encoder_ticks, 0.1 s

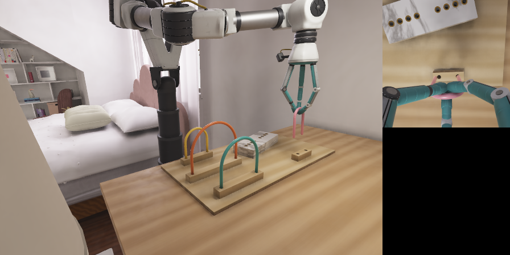R joints 73 5 -76 70 69 -95 13, 648 64 988, 1 0 -100, 66 75 0, 0, tips 0 -4 200, 5 4 200, -5 4 200. Torso joints 481. Camera 906 -624 1135, -73 63 -28, 66 75 -4
2873,2105,1179,2846,2832,971,2201,0,0,-4,200,5,4,200,-5,4,200,481

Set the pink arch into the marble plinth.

2857,2159,1188,2991,2837,934,2242,0,0,2,198,-2,-1,197,2,0,197,481
